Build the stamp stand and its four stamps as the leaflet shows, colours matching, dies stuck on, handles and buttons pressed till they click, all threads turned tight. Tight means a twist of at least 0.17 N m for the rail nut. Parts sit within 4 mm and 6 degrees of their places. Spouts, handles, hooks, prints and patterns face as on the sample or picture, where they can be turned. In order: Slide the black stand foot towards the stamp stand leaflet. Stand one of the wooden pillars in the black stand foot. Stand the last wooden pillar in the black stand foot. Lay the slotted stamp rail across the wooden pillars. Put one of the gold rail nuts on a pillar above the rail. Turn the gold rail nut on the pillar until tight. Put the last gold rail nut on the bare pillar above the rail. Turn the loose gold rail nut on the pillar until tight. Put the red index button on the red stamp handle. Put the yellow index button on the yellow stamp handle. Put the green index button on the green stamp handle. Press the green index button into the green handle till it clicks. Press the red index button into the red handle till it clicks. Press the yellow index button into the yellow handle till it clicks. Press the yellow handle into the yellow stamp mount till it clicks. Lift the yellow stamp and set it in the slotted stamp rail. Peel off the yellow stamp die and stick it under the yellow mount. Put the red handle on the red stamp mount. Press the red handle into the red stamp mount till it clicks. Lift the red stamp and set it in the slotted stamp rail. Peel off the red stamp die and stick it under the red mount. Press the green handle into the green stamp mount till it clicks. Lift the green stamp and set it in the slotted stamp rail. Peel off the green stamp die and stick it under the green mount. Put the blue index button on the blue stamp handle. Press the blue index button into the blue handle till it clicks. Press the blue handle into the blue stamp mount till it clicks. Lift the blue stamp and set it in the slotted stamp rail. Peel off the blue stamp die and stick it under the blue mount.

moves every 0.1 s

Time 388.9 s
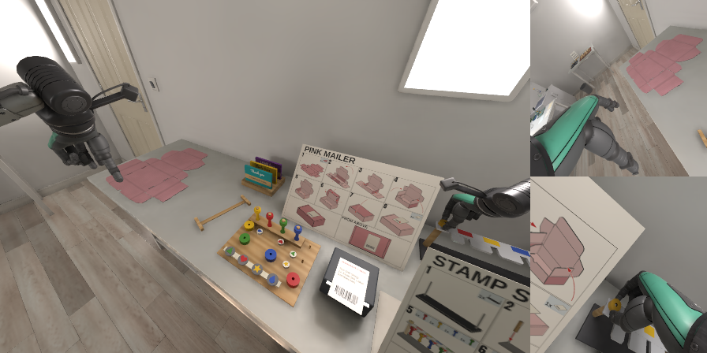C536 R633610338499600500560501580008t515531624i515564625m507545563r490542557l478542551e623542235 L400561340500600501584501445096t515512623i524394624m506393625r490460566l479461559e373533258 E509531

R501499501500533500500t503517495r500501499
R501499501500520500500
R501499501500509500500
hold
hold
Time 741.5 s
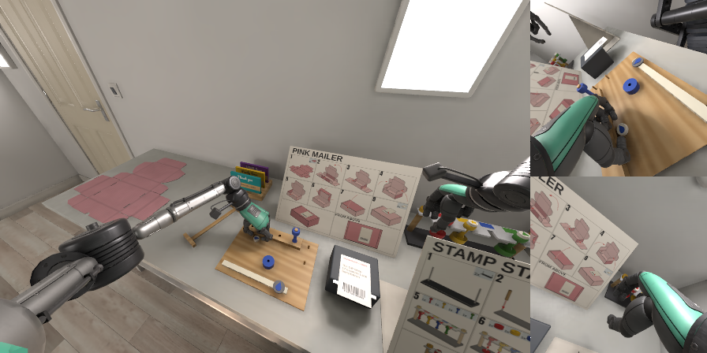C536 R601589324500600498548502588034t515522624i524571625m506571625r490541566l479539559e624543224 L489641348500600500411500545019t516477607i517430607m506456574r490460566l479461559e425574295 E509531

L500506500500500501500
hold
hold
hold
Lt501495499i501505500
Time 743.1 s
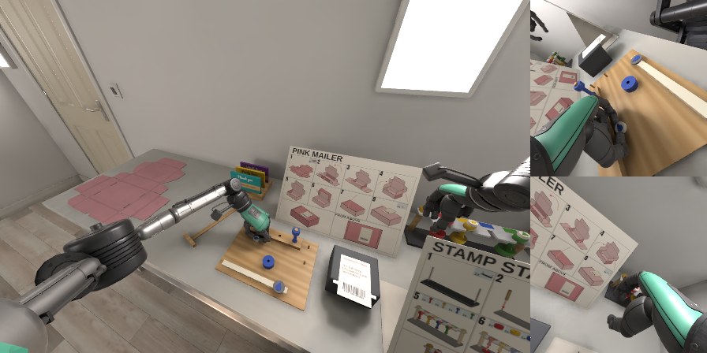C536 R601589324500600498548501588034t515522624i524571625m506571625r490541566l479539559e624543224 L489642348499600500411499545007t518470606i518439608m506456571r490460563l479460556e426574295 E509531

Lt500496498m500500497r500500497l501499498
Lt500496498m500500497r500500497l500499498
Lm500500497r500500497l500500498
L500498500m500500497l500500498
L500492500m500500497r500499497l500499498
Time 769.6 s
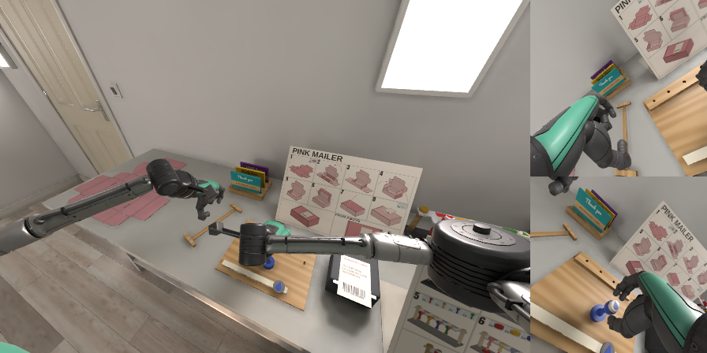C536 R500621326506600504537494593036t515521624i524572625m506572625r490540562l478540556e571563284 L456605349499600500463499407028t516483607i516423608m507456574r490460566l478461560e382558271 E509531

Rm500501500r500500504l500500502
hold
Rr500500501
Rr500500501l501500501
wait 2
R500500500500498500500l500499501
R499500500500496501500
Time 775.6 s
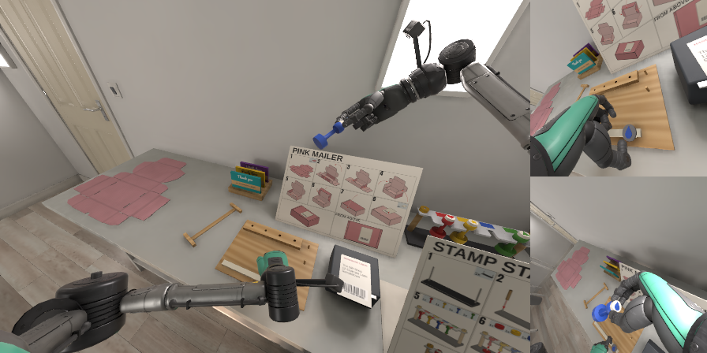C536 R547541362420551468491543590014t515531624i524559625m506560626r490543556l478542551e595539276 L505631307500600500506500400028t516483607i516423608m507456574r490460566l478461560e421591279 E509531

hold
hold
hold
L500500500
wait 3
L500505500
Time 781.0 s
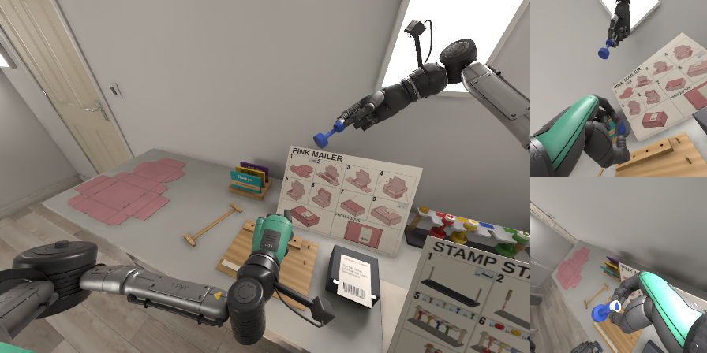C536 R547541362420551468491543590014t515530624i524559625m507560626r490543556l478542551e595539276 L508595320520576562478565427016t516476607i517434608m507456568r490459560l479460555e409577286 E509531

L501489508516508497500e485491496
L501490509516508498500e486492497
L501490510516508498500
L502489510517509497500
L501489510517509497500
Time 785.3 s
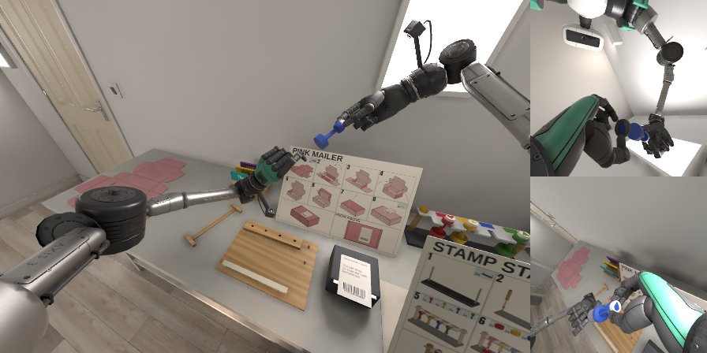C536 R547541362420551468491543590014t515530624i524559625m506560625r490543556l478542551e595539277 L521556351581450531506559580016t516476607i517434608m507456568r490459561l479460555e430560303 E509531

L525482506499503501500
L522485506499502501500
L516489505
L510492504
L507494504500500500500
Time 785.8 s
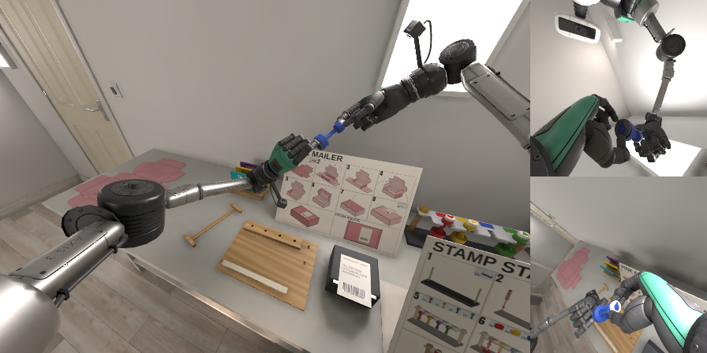C536 R547541362420551468491543590014t515530624i524559625m506560625r490543556l478542551e595539277 L530550354582451529507560580016t516476607i517434608m507456568r490459561l479460555e439558304 E509531

L506496503
Rt499519494i499496498
hold
hold
hold
hold
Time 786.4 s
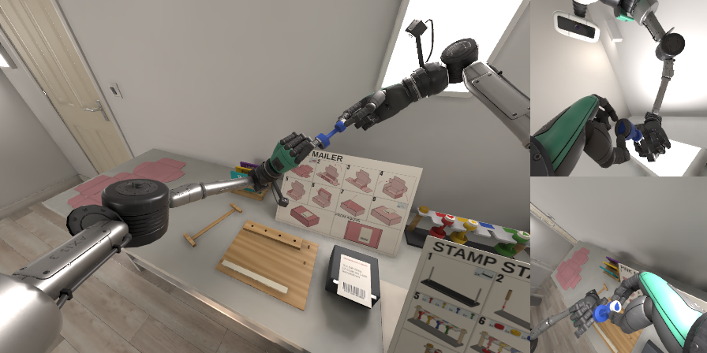C536 R548540362420551468492543590014t515530624i523559625m506560625r490543556l478542551e595539277 L531550354582451529507560580016t516476607i517434608m507456568r490459561l479460555e441558304 E509531

L499500499i501503499
L497501498t500499499m500500501
L495503497r500500501l500500501
L495503497t500500499m500500502
Li500502499r500500502l501500501
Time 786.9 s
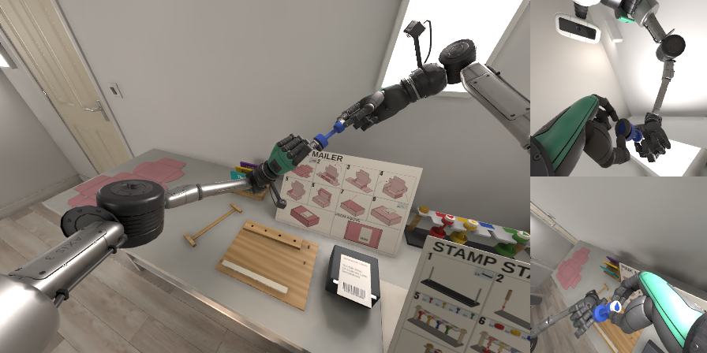C536 R547541362420551468491543590015t514530624i523559624m506560625r490543556l478542551e595539277 L529551354582451529507560580016t516476606i518434608m507457570r490459562l478460556e439558304 E509531

Ll501500501
Lm500500501
Ll500500501
Lr500501501
Lm500500501
Rt501519494i500497500m499484491 L499500499t500499500i500503499
L497501498t500498500m500500499r499500499
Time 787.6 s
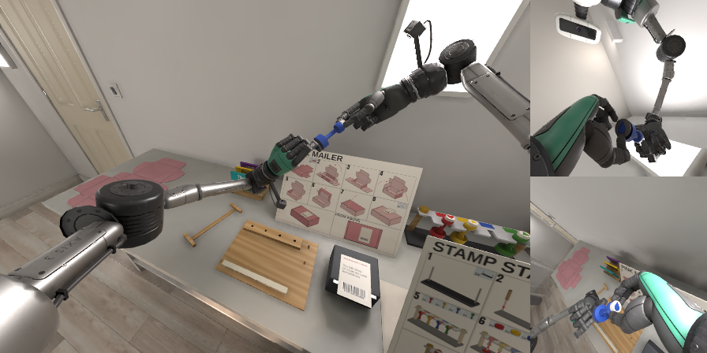C536 R547541362420551468491543590015t514530624i524559625m506560625r490543556l478542551e595539277 L529551353582451529507560580016t516477607i517434608m507457572r490460564l479460557e438558304 E509531

L496503498m500500498r499499498l500500499
L499501500m500500498l500500498
L503497502m500500498r500499498
L506495503
L507495503
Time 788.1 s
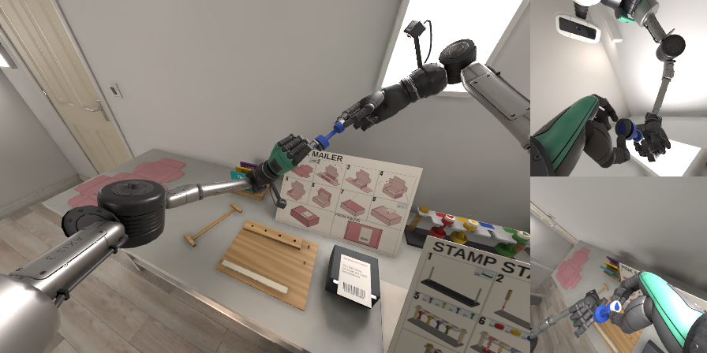C536 R547541362420551468491543590014t514530624i524559625m506560625r490543556l478542551e595539277 L530551354582451529507560580016t517476607i517434608m507456569r490459561l478460555e439558304 E509531

L507495502
L505495502
L504496501
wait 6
Rt502519494i499496498
hold
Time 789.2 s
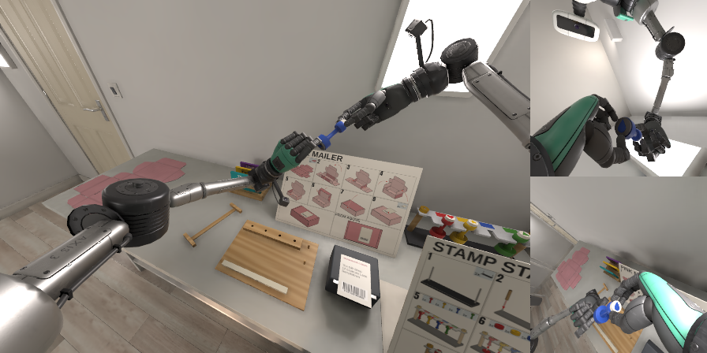C536 R548540362420551468491543590014t514530624i524559625m506560625r490543556l478542551e595539277 L531550355582451529507560580016t517476607i517434608m507456569r490459561l478460555e441558304 E509531

hold
hold
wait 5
L499500499
L497502498
L496503497t500500499m500500501r500500501l501500501
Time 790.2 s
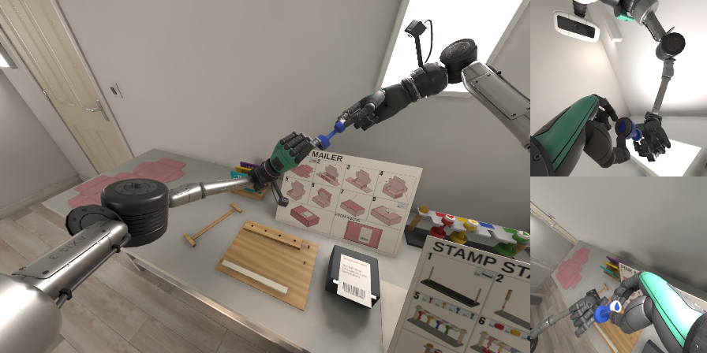C536 R547540362420551468491543590014t515530624i524559625m506560625r490543556l478542551e595539277 L531550354582451529507560580016t517476607i517434608m507456569r490459561l478460555e440558304 E509531

L496502497i501502500
Lm500500502r500501501
Li500501500r500501501l500500501
L500500500t500499500i499501500
Li500502500m499500504r500500504l500501503
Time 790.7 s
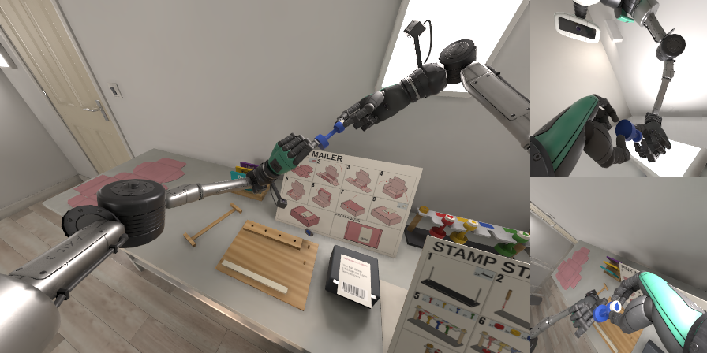C536 R547541362420551468491543590014t515530624i524559625m506560625r490543556l478542551e595539277 L530551354582451529507560580014t517475606i518436608m507457571r490460563l479460557e439558304 E509531

Lt501496500i501505500
Lt501496500m500500503
Lt501496500i501505500
Lt500496500i500505500
Lt500496500i500505500
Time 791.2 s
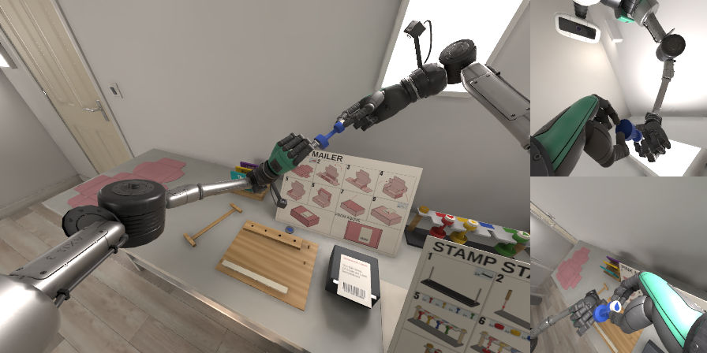C536 R547541362420551468491543590014t515530624i524559625m506560625r490543556l478542551e595539277 L530551354582451529507560580006t518470606i519442608m506457574r490460566l479461559e439558304 E509531

Lt500496500i500505500
Lt500496500i501505500
Lt500496501
Lt500496500
L499500500t500501500i499492500
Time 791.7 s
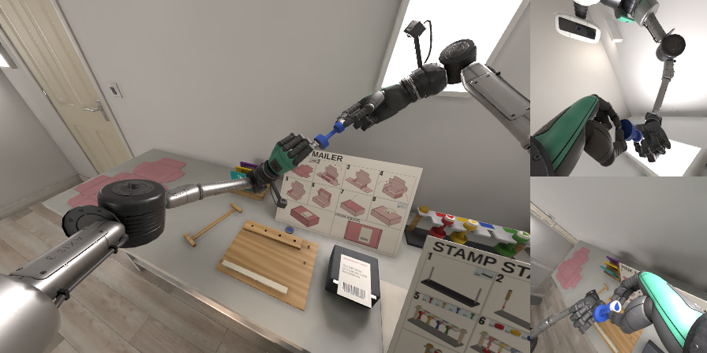C536 R547541362420551468491543590014t515530624i524559625m506560625r490543556l478542551e595539277 L530551354582451529507560580000t518464607i520449608m506457574r490460566l479461559e439558304 E509531

L494503501t500508501i498486500
L486507503t499513501i497482500
L477513506499499500500t499515500i498483499
L471517506496498501500t498512500i498488500
L474516502490495501500i499494500
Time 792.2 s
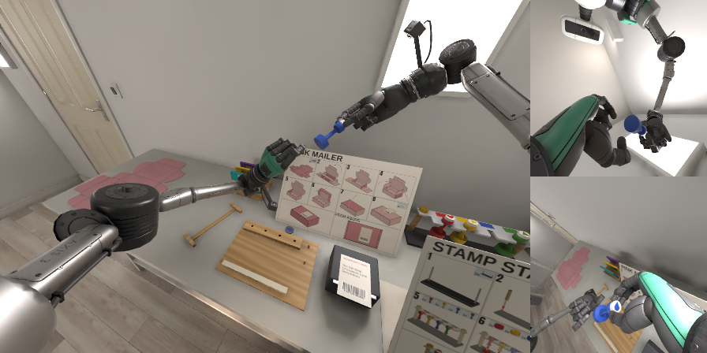C536 R547541362420551468491543590014t515530624i524559625m506560625r490543556l478542551e595539277 L521556356582452532506562578024t516480607i516425607m506457574r490460566l479461559e434560303 E509531

L480512498486493502500t499503500
L484511495484492503500
L485511494484492503500
L485511494483491503500t501500500
L485510495483491503500
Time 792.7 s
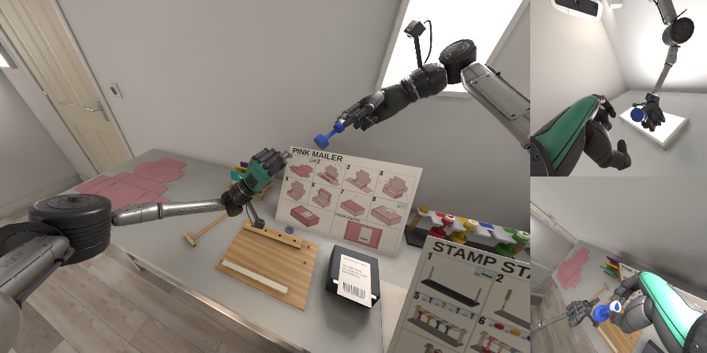C536 R547541362420551468491543590014t515530624i524559625m506560625r490543556l478542551e595539277 L512563355577469555492581558028t516483607i516423608m506457574r490460566l479461559e414561298 E509531

L485510495483492503500e471497486
L485510495484492503500e474496486
L485511495484491503500e475497485
L485511495483491503500
L485510496483492502500
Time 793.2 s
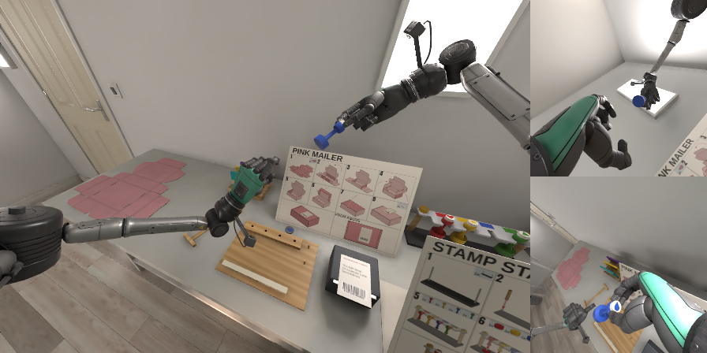C536 R547541362420551468491543590014t515530624i524559625m506560625r490543556l478542551e595539277 L504569353568493573480594528028t516483607i516423608m506457574r490460566l479461559e400559289 E509531

L485509496484492502500
L486511496484491503500
L486511496483491503500
L486510496483492503500
L486510497484492503500
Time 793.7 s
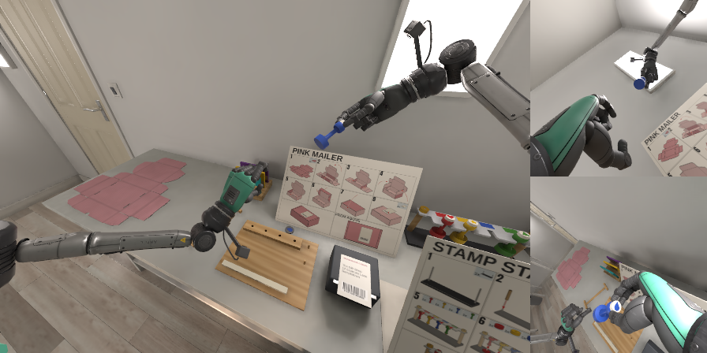C536 R547541362420551468491543590014t515530624i524559625m506560625r490543556l478542551e595539277 L496576351556520580474596495028t516483607i516423608m506457574r490460566l479461559e390558281 E509531

L486510497484491503500
L487510497483491503500
L489510497483491503500
L492510498484491502500
L497509499484490501500e502495505
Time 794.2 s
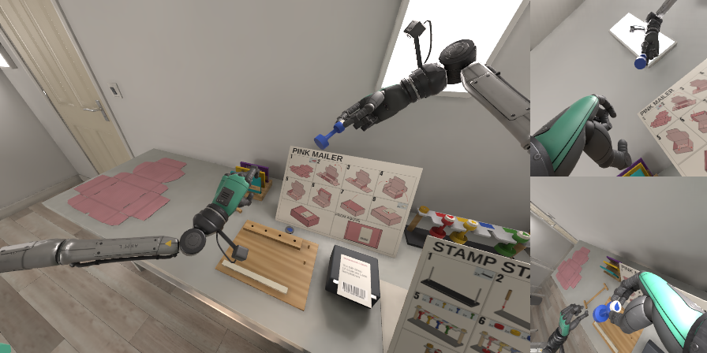C536 R547541362420551468491543590014t515530624i524559625m506560625r490543556l478542551e595539277 L489582350542546578472589463028t516483607i516423608m506457574r490460566l479461559e386556277 E509531

L501509500484489501500
L506509501484489501500
L510509501484489501500
L512509501484488501500
L511509500486489501500
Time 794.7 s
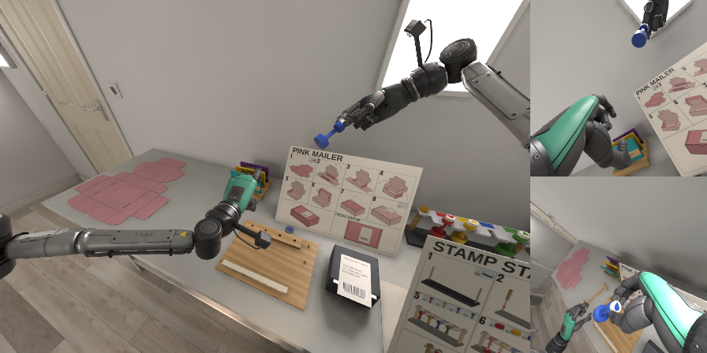C536 R547540362420551468491543590014t515530624i524559625m506560625r490543556l478542551e595539277 L492588350526568569481573435028t516483607i516423608m506457574r490460566l479461559e392556284 E509531

L507505500491493500500
hold
L500499500500500500500
hold
hold
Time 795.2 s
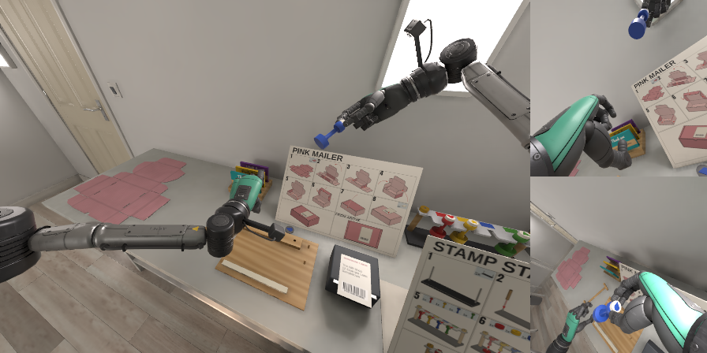C536 R547540362420551468491543590014t515530624i524559625m506560625r490543556l478542551e595539277 L494589350522573565485568428028t516483607i516423608m506457574r490460566l479461559e396557287 E509531

L500500500
L501501500499499500500
L505504501493495500500
L510507502488490500500
L513509502485489500500e527502519
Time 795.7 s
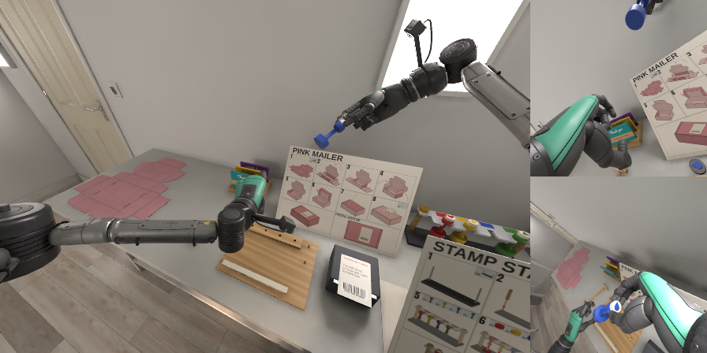C536 R547540362420551468491543590014t515530624i524559625m506560625r490543556l478542551e595539277 L496592350516580558492559420028t516483607i516423608m506457574r490460566l479461559e400558290 E509531

L513509502484488501500
L512509501484488501500
L512509501485488500500
L512510501485489500500
L512510502485489500500
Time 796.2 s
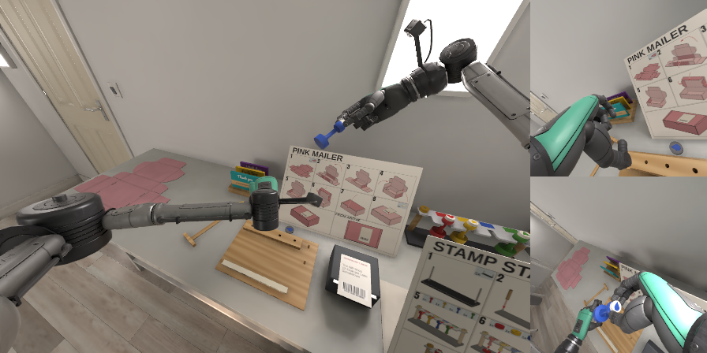C536 R547540362420551468491543590014t515530624i524559625m506560625r490543556l478542551e595539277 L502598350506593535510535407028t516483607i516423608m506457574r490460566l479461559e415560298 E509531

L512509502485489500500
L512509502485488501500e530501509
L511510502484488501500e530500508
L511511503485488500500e530501506
L511513504487488500500
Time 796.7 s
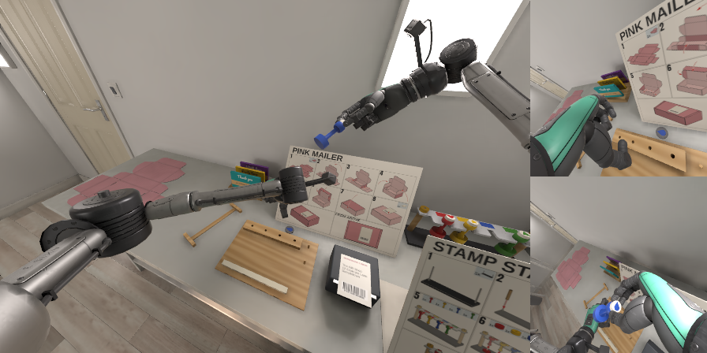C536 R547540362420551468491543590014t515530624i524559625m506560625r490543556l478542551e595539277 L507604351500600509530509405028t516483607i516423608m506457574r490460566l479461559e430561302 E509531

L512516505490486500500
L513520506493484500500
L513524507496483500500
L512527508499482500500
L512528509501482500500
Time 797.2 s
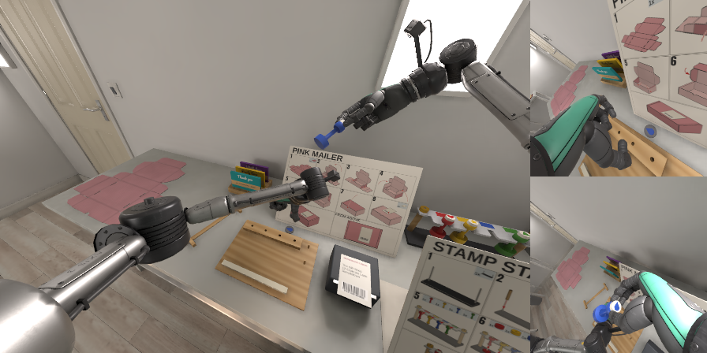C536 R547540362420551468491543590014t515530624i524559625m506560625r490543556l478542551e595539277 L514616354499600500558500418028t516483607i516423608m506457574r490460566l479461559e448565302 E509531

L513529509501481500500
L512528508500482500500e539498491
L509527506501487500500e532495493
L505524505501492500500e523495494
L502520502501496499500e514500496
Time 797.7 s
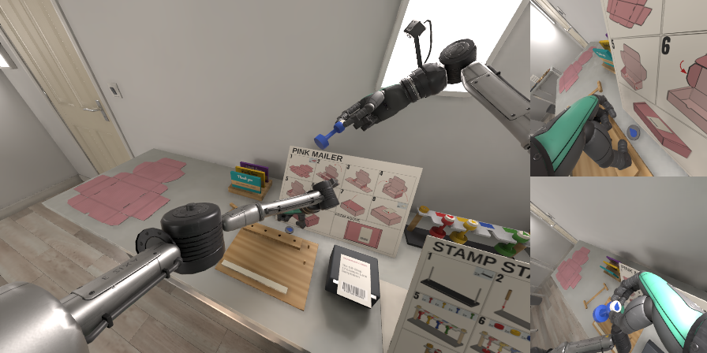C536 R547541362420551468491543590014t515530624i524559625m506560625r490543556l478542551e595539277 L519630358499600500575501434028t516483607i516423608m506457574r490460566l479461559e466566297 E509531

L500514501e507501498
L499507500500500500500e502500499
Rt500519494 L499502500500500500500
hold
hold
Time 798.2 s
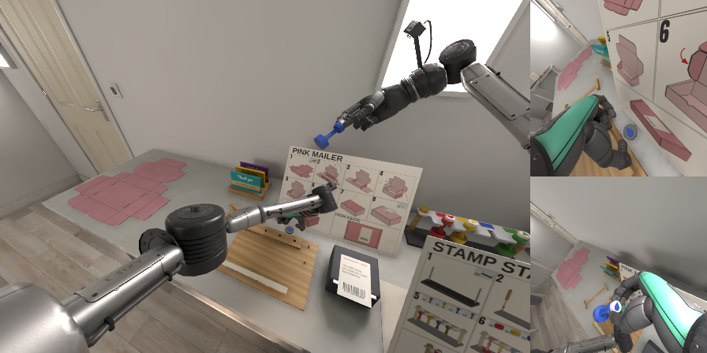C536 R547541362420551468491543590014t515530624i524559625m506560625r490543556l478542551e595539277 L519633358500600500576500435028t516483607i516423608m506457574r490460566l479461559e468566297 E509531

hold
L500504500
L500510500500499500500
L499517500500498500500
L499521500500497500500
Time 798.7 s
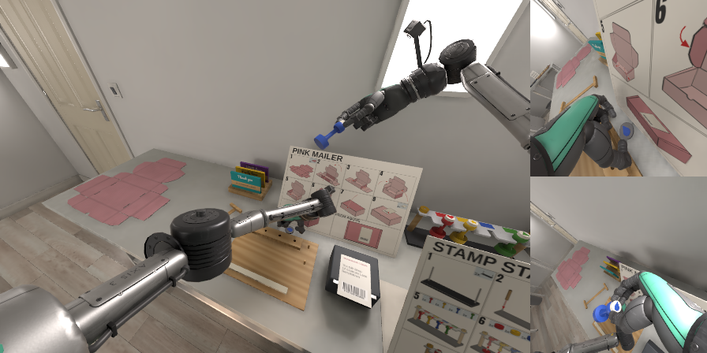C536 R547541362420551468491543590014t515530624i524559625m506560625r490543556l478542551e595539277 L518638358500600500577500436028t516483607i516423608m506457574r490460566l479461559e470567295 E509531

L498519500
L499514500
L500509500
L500507500
hold
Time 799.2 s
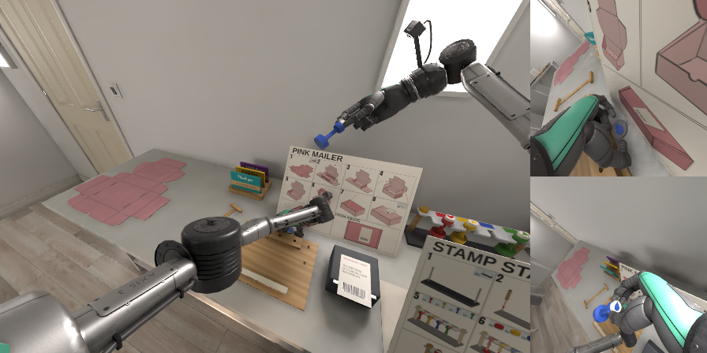C536 R547540362420551468491543590014t515530624i524559625m506560625r490543556l478542551e595539277 L518644359500600500578500437028t516483607i516424607m506457574r490460566l479461559e474569292 E509532

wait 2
L500500500
L501498500
Lt500501499
L500498500
Lt499500500
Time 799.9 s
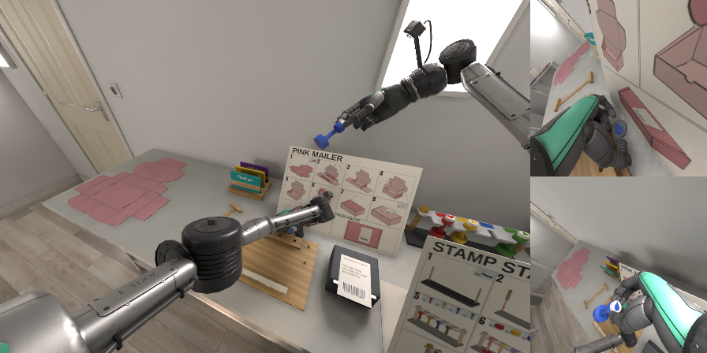C536 R547541362420551468491543590014t515530624i524559625m506560625r490543556l478542551e595539277 L519644358500600500578500437028t516483606i516423608m506457574r490460566l479461559e475569292 E509531

hold
hold
Lt501495500i500505500
Li501505500
Lt501495500i501505500
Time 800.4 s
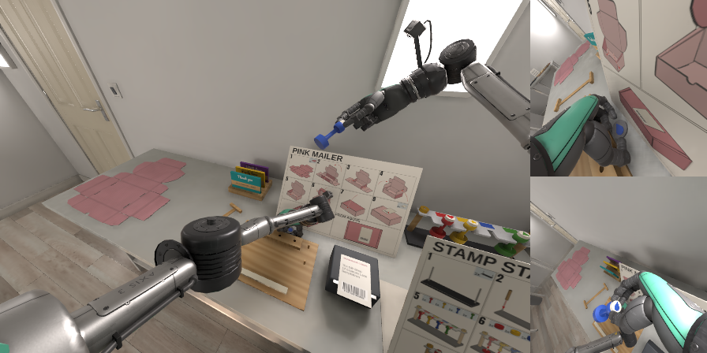C536 R547541362420551468491543590014t515530624i524559625m506560625r490543556l478542551e595539277 L518644359500600500578500437021t516479607i517428608m506457574r490460566l479461559e474569292 E509531

Li501505500
Li500505500
Li500505500
Lt501497500i501505500
Lt500499499i500502499m500500499r500500499
Lt500497498i500503498m500500497r500500497l500499498
Ll501500497
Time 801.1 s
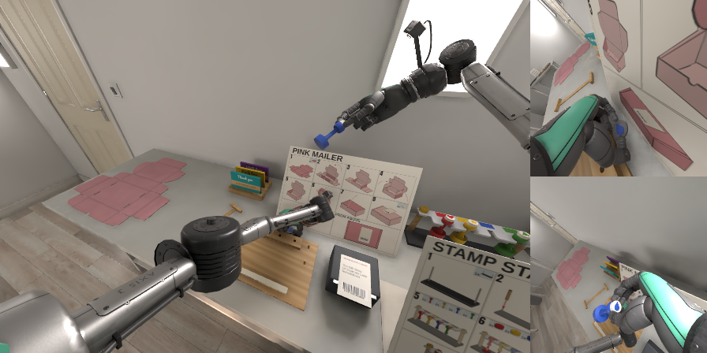C536 R547541362420551468491543590014t515530624i524559625m506560625r490543556l478542551e595539277 L519644359500600500578500437017t517477607i517433608m506457573r490460565l479461559e474569292 E509531

Lt500495498i501505498m500500497r500500497l501500497
Li501506498m500500497r500500497l501499498
Lm500500497r500500497l501499498
L500500500m500500497r500500497l500500498
Lm500500497r500500497l500500498
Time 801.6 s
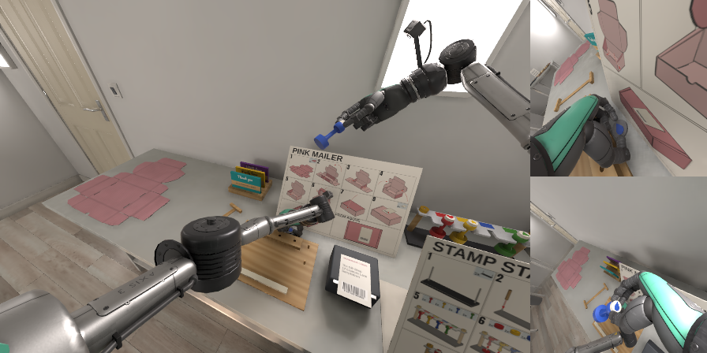C536 R547541362420551468491543590014t515530624i524559625m506560625r490543556l478542551e595539277 L519644359500600500578500437017t517476607i517432608m506457568r490460560l479460555e474569292 E509531

L500498500
L500495500m500500497r500499497l500499498
L500492500
L500491499i501506498m500499498
L499493500t500498499i501505499r499498500l500499500
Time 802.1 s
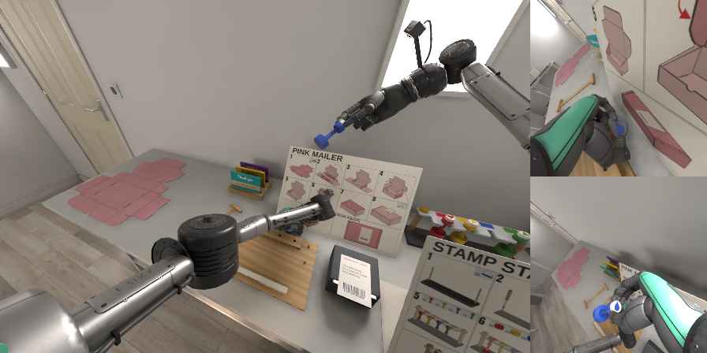C536 R547541362420551468491543590014t515530624i524559625m506560625r490543556l478542551e595539277 L519641358500600500578500437017t517476607i517432608m506456564r490459557l479459552e473568293 E509531

L500496500t500499499i501504499m500500501r500499501l500500501
Lm500500503r500500502l500500502
Lr500501502l501501502
hold
Rt501519494i498495499m500485492
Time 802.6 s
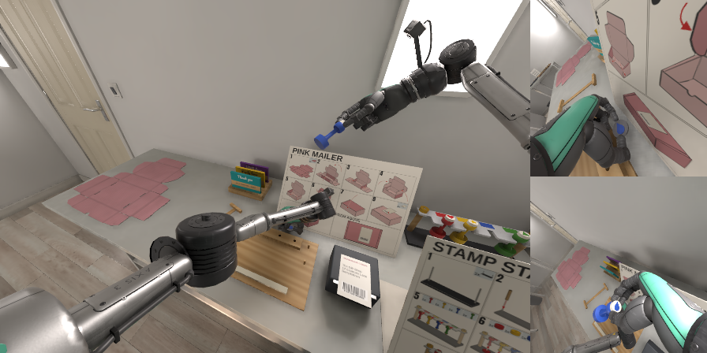C536 R547541362420551468491543590014t515530624i524559625m506560625r490543556l478542551e595539277 L519640358500600500578500437017t517476607i518432608m506456567r490459559l479460554e472568294 E509531

hold
hold
hold
hold
hold
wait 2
